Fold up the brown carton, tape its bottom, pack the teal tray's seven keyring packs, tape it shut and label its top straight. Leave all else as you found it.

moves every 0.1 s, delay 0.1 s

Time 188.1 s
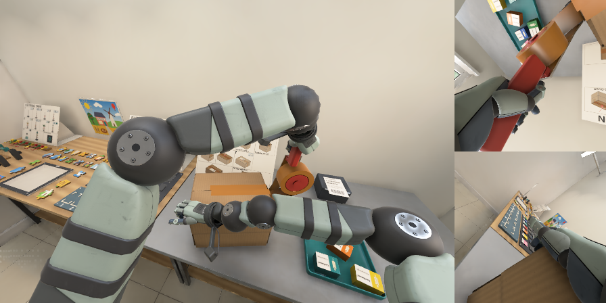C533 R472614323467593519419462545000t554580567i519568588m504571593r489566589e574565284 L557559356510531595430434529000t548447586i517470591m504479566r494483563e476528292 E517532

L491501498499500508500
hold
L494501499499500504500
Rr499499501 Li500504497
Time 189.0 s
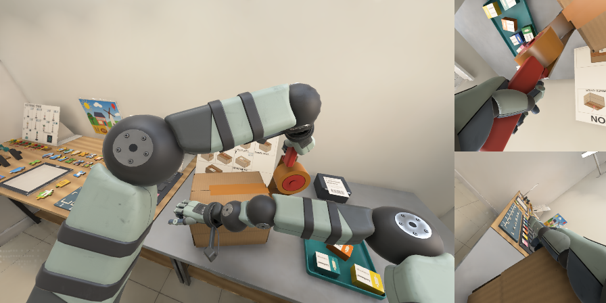C533 R472614322467593519419462544000t554580567i519568588m504571593r489566590e574565284 L555558356508531595433431529000t547446587i517469591m504479566r494484562e476527290 E517532

L496482499
L496480498
L495480498
L492482498499501501500
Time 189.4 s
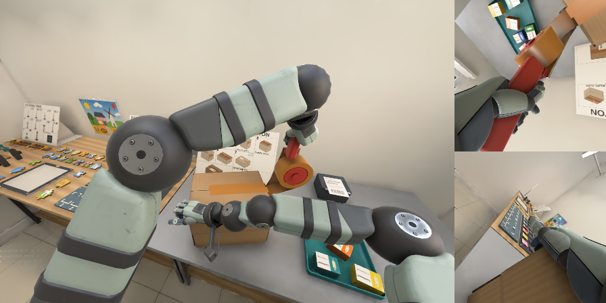C533 R472614323467593519419462544000t554580567i519568588m504571593r489566589e574565284 L555550357508533594434431530000t547446586i517469591m504479566r494484562e480526287 E517532

L488483498499501496500
L483484499499500492500
L480485499500500489500
L470489499500500485500
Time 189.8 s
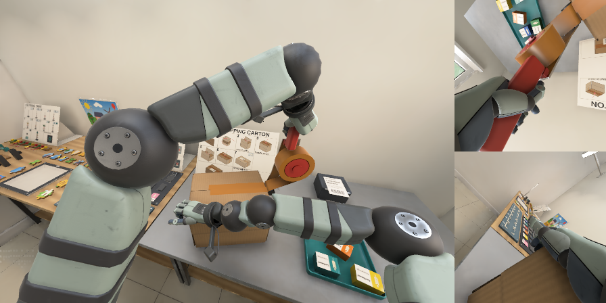C533 R472614323468593519419462544000t554580567i519568588m504571593r489566589e574565284 L551543357511532594427438529000t548447587i517470591m504479566r494484562e474524287 E517532

L461492499500501482500
L456497498500501482500
R502505500 L458501497500500483500
L468507498499500488500
